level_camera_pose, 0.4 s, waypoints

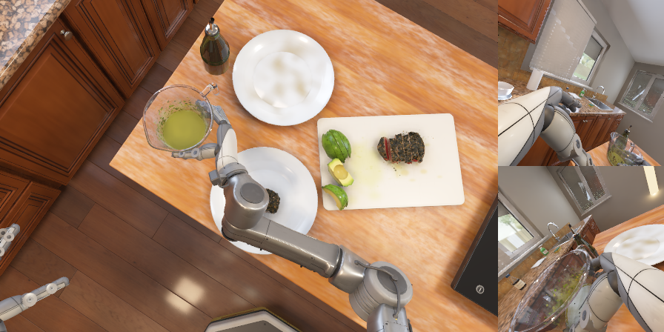R -121 958 271, -84 39 37, 44 10 89, 104, tips 9 -12 132, 25 114 133, 7 111 135, -11 105 131. L -352 779 -11, 60 40 69, 66 24 -71, 104, tips 9 10 133, 25 -112 135, 6 -113 135, -11 -113 131. Camera 1081, 1 98 19, 100 -1 0
R470740318416539537544510589104t500500500i500500500m500500500r500500500 L412695247560540569566524429104t500500500i500500500m500500500r500500500

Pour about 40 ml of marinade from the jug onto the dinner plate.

R493738315418538542549510586094t493536500i498459502m499468498r500493500 L412695247560541569566524429104
